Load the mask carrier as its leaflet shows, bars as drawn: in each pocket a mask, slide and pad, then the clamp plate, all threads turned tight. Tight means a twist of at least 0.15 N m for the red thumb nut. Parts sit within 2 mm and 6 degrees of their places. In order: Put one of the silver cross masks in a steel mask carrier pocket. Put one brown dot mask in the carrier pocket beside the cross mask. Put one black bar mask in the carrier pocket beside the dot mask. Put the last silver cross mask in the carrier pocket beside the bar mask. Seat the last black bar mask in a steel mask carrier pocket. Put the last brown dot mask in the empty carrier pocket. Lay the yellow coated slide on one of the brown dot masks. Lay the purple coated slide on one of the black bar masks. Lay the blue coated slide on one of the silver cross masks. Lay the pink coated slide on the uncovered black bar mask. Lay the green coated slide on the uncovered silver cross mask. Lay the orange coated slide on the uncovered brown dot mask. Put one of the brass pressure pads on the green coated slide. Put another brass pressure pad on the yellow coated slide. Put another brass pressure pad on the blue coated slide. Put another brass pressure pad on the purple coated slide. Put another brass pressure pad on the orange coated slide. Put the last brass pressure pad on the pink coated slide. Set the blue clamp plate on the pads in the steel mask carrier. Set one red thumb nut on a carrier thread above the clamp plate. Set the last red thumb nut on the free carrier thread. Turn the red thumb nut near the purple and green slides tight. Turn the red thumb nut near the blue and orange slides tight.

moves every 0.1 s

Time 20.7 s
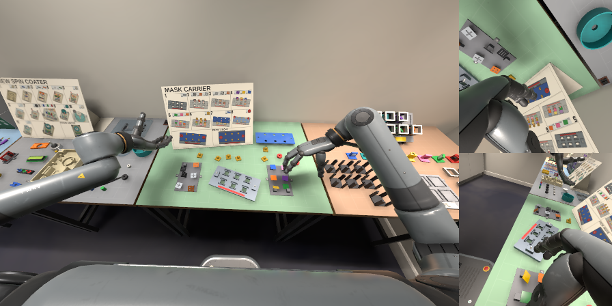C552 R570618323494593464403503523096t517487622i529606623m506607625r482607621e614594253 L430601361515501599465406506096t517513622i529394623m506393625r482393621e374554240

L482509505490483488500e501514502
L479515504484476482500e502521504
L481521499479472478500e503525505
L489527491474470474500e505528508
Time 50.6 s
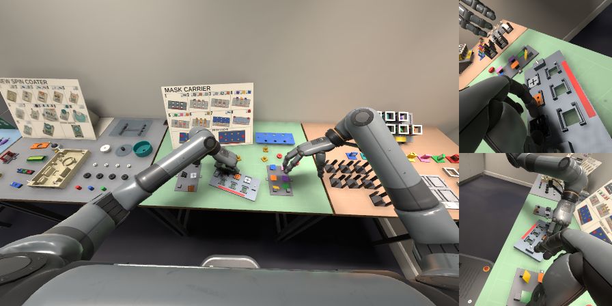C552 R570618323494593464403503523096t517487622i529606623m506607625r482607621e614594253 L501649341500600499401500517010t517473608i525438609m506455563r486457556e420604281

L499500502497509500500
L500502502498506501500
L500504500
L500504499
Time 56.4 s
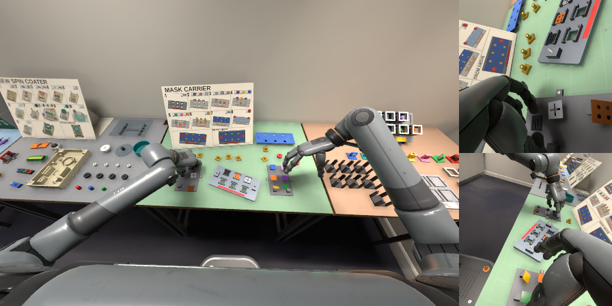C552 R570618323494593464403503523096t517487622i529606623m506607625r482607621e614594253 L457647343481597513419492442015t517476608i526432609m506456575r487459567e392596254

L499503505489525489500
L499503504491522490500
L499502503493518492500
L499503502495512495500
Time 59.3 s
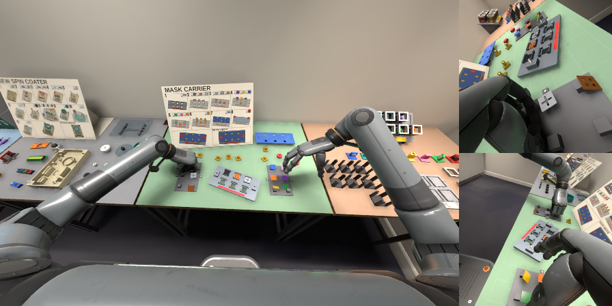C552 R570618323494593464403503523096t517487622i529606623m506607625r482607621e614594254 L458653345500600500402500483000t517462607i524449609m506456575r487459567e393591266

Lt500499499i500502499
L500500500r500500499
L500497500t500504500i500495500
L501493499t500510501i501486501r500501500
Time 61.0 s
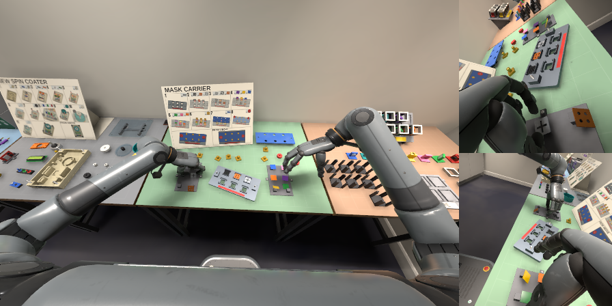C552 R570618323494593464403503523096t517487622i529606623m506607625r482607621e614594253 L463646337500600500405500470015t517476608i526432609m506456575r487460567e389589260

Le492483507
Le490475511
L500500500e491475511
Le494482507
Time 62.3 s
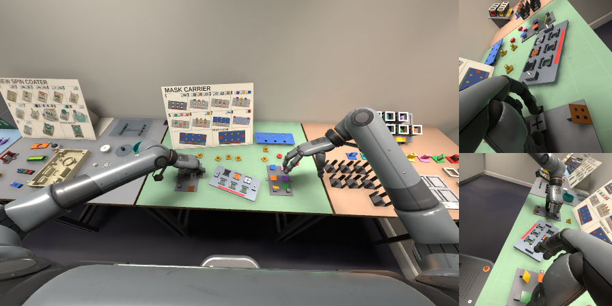C552 R570618323494593464403503523096t517487622i529606623m506607625r482607621e614594253 L462650337501600500405501470012t517474608i526434609m506456575r487460567e386580264

Li499505500
Lt500502500i500501500
Lt501500499i500502499r500500499
Lt501498498i500503498m500500497r500500497
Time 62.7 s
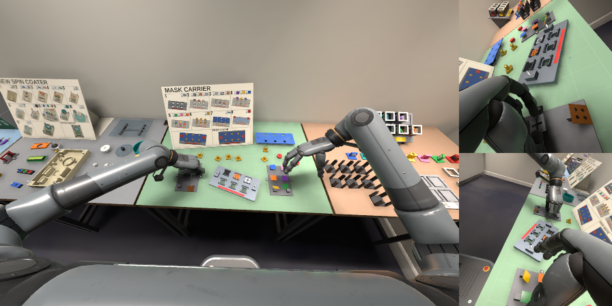C552 R570618323494593464403503523096t517487622i529606623m506607625r482607621e614594253 L463650338501600500405501470010t517473608i525437609m506456575r487460567e386581264

L500501500i500502499
Lt500497499i500504499m500500497r500500497
Lm500500497r500500497
Lm500500497r500500497
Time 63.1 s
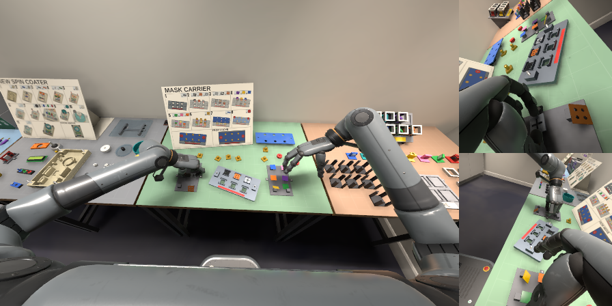C552 R570618323494593464403503523096t517487622i529606623m506607625r482607621e614594254 L463650338501600500405501469009t517472607i525437609m506456571r487459563e386581264

Lm500500497r500500497
Lr500499498
L500500500
L501495499500501500500
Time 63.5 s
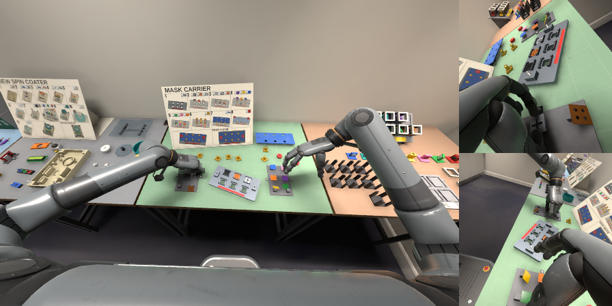C552 R570618323494593464403503523096t517487622i529606623m506607625r482607621e614594253 L463650337501600500405501470009t517472607i525437609m506456568r487459560e386581264

L504490499500504500500
L515488497500508500500
L528490494500512500500
L539494491499515500500
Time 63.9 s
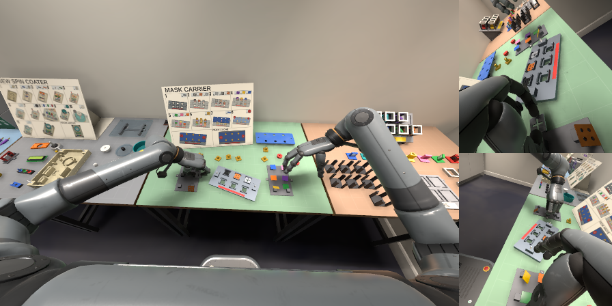C552 R570618323494593464403503523096t517487622i529606623m506607625r482607621e614594253 L471646335501600500401501483009t517472607i525437609m506456568r487459560e388581268

L544498491499517500500
L544500491500517500500
L542500491500516500500
L535501492500513500500
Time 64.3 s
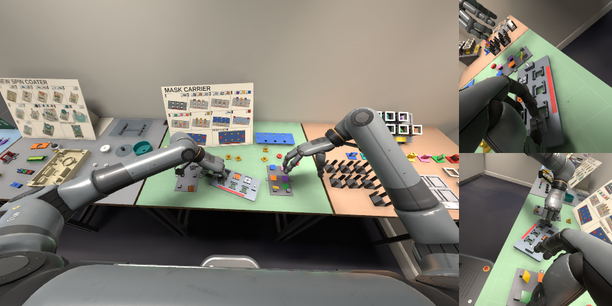C552 R570618323494593464403503523096t517487622i529606623m506607625r482607621e614594253 L490646331501600499400501509009t517472607i525437609m506456568r487459560e397587278

L527503493500510500500
L515507496500507500500
L506508498500504500500
L502505499
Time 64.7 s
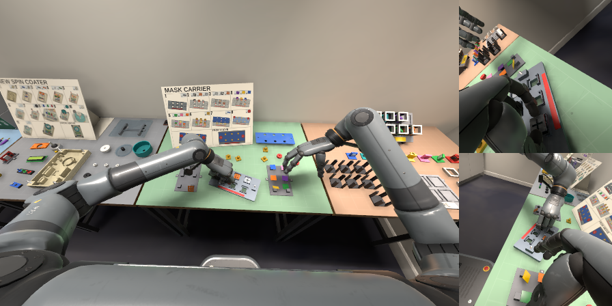C552 R570618323494593464403503523096t517487622i529606623m506607625r482607621e614594253 L496649330500600499402500518009t517472607i525437609m506456568r487459560e403589283

L500501500
hold
hold
L500500501500501500500
L499501502499502500500
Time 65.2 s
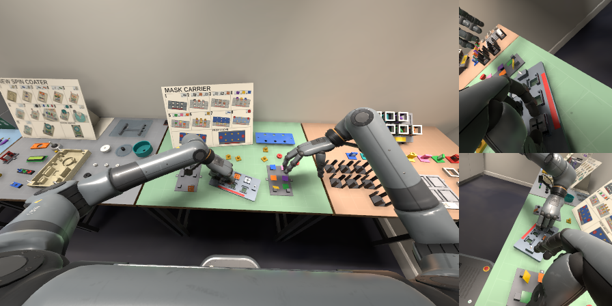C552 R570618323494593464403503523096t517487622i529606623m506607625r482607621e614594253 L496649330500600499402500518009t517472607i525437609m506456568r487459560e404590283

hold
L500501501
L500502500
L500504500
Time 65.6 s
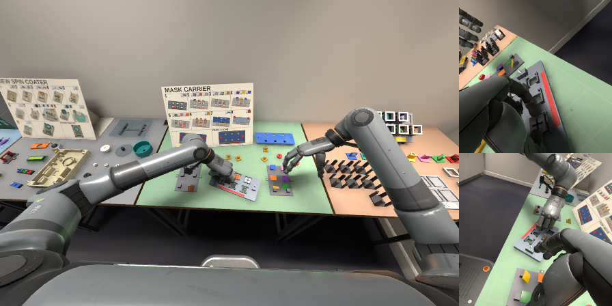C552 R570618323494593464403503523096t517487622i529606623m506607625r482607621e614594253 L496649330500600498402500519009t517472607i525437609m506456568r487459560e404590284

L500504500
L500504500
hold
L499502500
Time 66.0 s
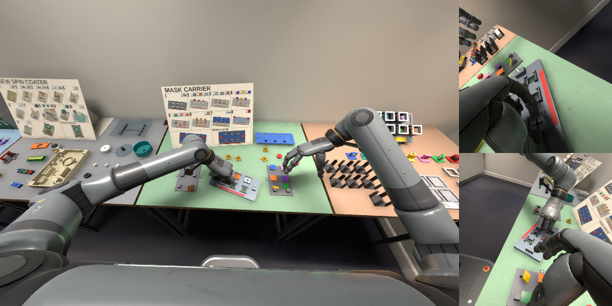C552 R570618323494593464403503523096t517487622i529606623m506607625r482607621e614594253 L496651330500600498402500519009t517472607i525437609m506456568r487459560e405590283

hold
hold
Lt501499500i500503498
Lt500499500i500501499
L500499500t500501500i500499500
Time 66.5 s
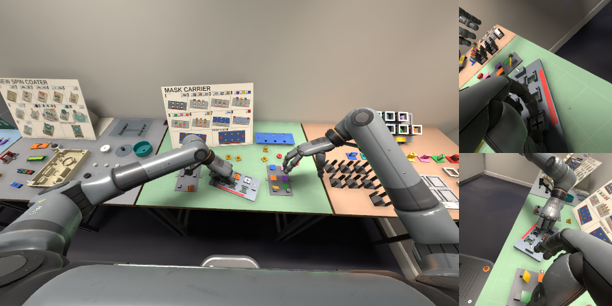C552 R570618323494593464403503523096t517487622i529606623m506607625r482607621e614594253 L496651330500600498402500519009t517472607i525437609m506456568r487459560e405590283

Lt500502500
Lt500503500i500498500
L500500500t500503500i500497500
Li500497500
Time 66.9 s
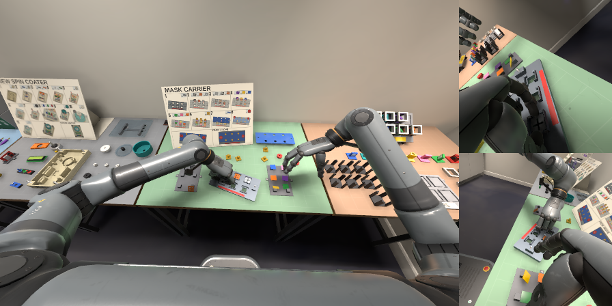C552 R570618323494593464403503523096t517487622i529606623m506607625r482607621e614594253 L496651330500600498402500519012t517474607i526435609m506456568r487459560e405590283

Li500497500m500500503r500501503
L500499500500501500500m500500505r500501505
L500493500500502500500m500500505r500501505
L497488501500505501500m500500504r500500504
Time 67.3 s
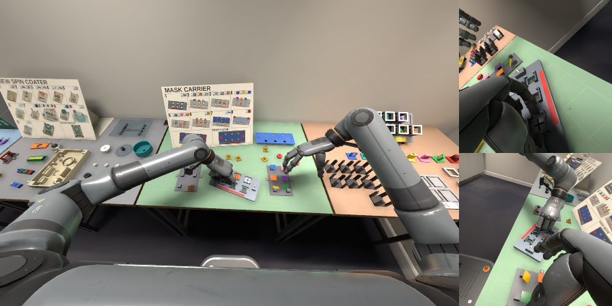C552 R570618323494593464403503523096t517487622i529606623m506607625r482607621e614594253 L496650330500600498402501521015t517475607i526432609m506456572r487460564e405590284

L487487506500513501500r500500502
L476489511500522500500
L468494516500528500500
L463498518500531500500
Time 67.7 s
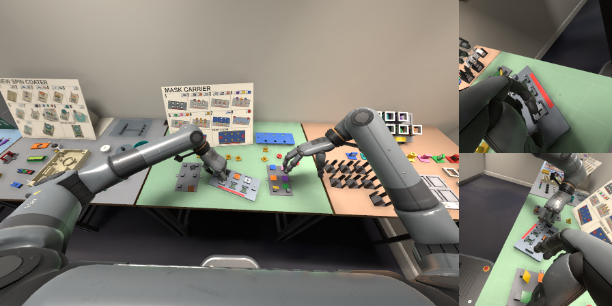C552 R570618323494593464403503523096t517487622i529606623m506607625r482607621e614594253 L486645335499600499413500549015t517475607i526432609m506456575r487460566e405585289

L461499518499532500500
L461500518499532500500
L462500517500531500500
L464501516500529500500
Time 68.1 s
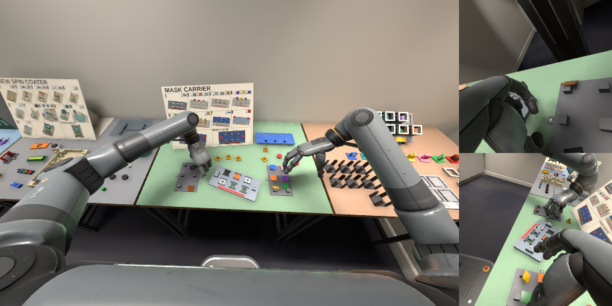C552 R570618323494593464403503523096t517487622i529606623m506607625r482607621e614594253 L469645343500600499445501583015t517475607i526432609m506456575r487460566e410581295

L469504514500525501500
L476507511500521501500
L486509506500514501500
L494509502501508501500
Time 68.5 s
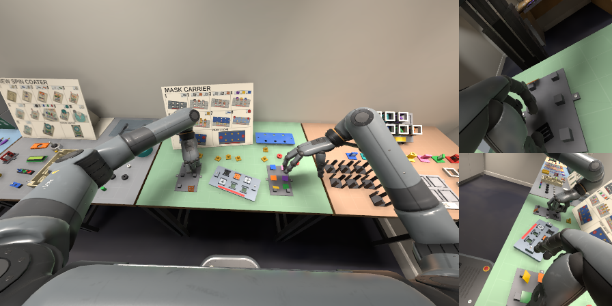C552 R570618323494593464403503523096t517487622i529606623m506607625r482607621e614594253 L459648348500600499473501596015t517475607i526432609m506456575r487460566e415579299

L498506501
hold
hold
hold
L501501500500502500500t500502501i500498500
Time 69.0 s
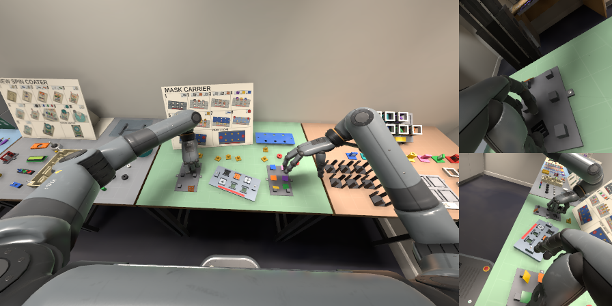C552 R570618323494593464403503523096t517487622i529606623m506607625r482607621e614594253 L459649348500600500476500597015t517475607i526432609m506456575r487460566e416579299

L502502501499505500500
L503503502499505500500t500501500
L504504502500504500500
L502504501501503500500
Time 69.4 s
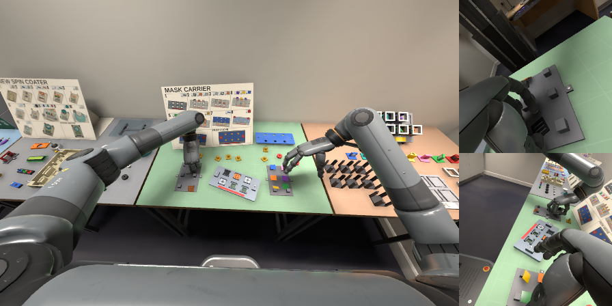C552 R570618323494593464403503523096t517487622i529606623m506607625r482607621e614594253 L460651349500600499482501598017t517477608i526430609m506456575r487460566e419580301

L501505500
L500506500
L500505500t500497500i500503500
L500504500t500495500i499505500
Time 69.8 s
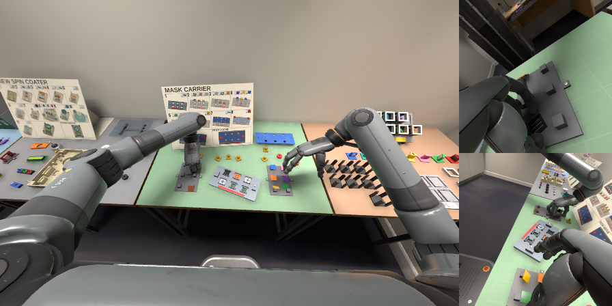C552 R570618323494593464403503523096t517487622i529606623m506607625r482607621e614594253 L460653349500600499483501599016t517476607i526431609m506456575r487460566e420581301

hold
Li499505500
L499502500i499505500
Lt500499500
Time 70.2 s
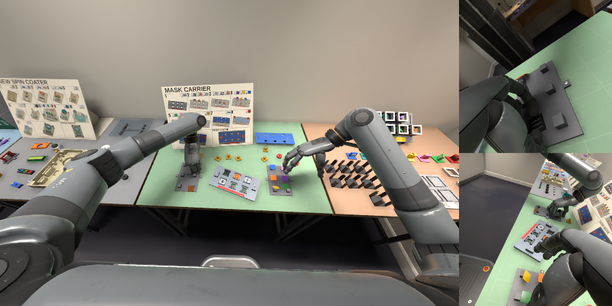C552 R570618323494593464403503523096t517487622i529606623m506607625r482607621e614594254 L460653349500600499484501599009t517472607i526436609m506456575r487460566e420581301

Lt500502500i500501500
Lt501499499i500502499m500500499r500500499
Lt501496499i500504498m500500497r500500497
Lt501496499
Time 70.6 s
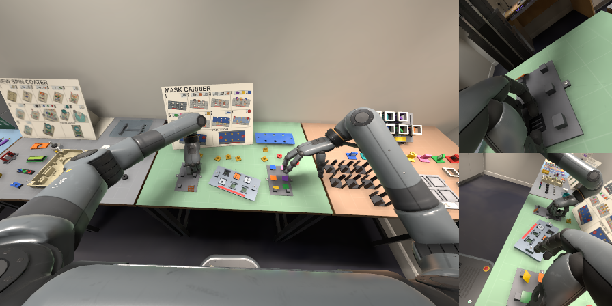C552 R570618323494593464403503523096t517487622i529606623m506607625r482607621e614594253 L460653349500600500483500599009t517472607i525437608m506456573r487460564e420581301

Lt501494499i500506498m500500497r500500497
Lm500500497r500500497
Lm500500497
Lm500500497r500500497
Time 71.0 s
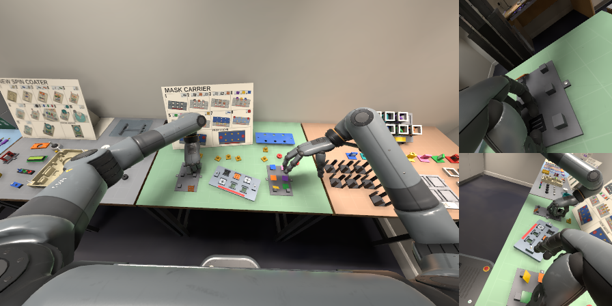C552 R570618323494593464403503523096t517487622i529606623m506607625r482607621e614594254 L460653349500600500483500599009t517472607i525437609m506456569r487460561e420581301

hold
L500501500t501495498m500500497r500499497
L500496500499498500500
L502488499499495500500
L510480495500488500500m500499498r500499498e487493498
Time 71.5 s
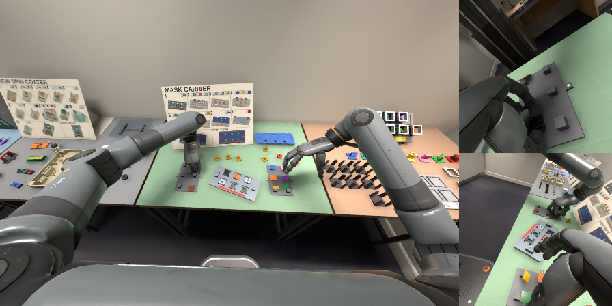C552 R570618323494593464403503523096t517487622i529606623m506607625r482607621e614594253 L460652349500600499481501598009t517472607i525437609m506456566r487459558e419580300

L520478490500482500500
L531483485500477500500
L539491480500474499500t501494498i499507497m500499499r500499500
L543496478500473499500
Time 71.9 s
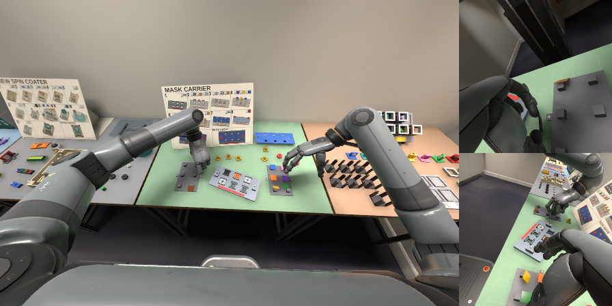C552 R570618323494593464403503523096t517487622i529606623m506607625r482607621e614594253 L473643342500600499449500586009t517472607i525438609m506455564r486458556e412580297

L543499479499473499500
L543500478499473499500e493509489
L543500478500473499500
L542501479500473499500
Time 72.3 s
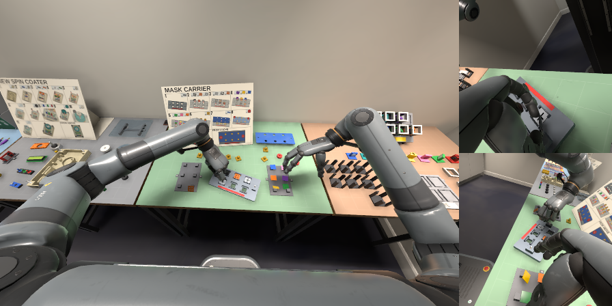C552 R570618323494593464403503523096t517487622i529606623m506607625r482607621e614594253 L492643333500600499419501559009t516472608i525438609m506455564r486457557e409585292

L539503481500475500500
L532507484500479500500
L524511488500484499500
L513513493501489499500
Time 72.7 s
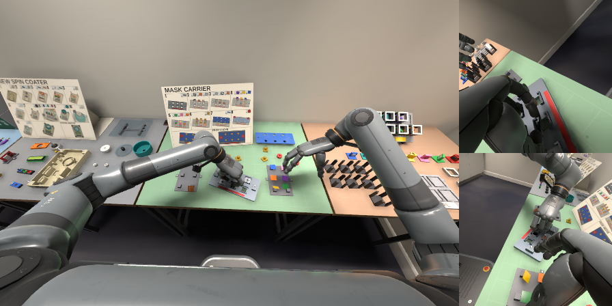C552 R570618323494593464403503523096t517487622i529606623m506607625r482607621e614594253 L506646326500600498405501530009t516472608i525438609m506455564r486457557e410590288

L504512497501494500500t502495498i500505498
L501507499
Li500502500m500501500
Lt500498500i500502500
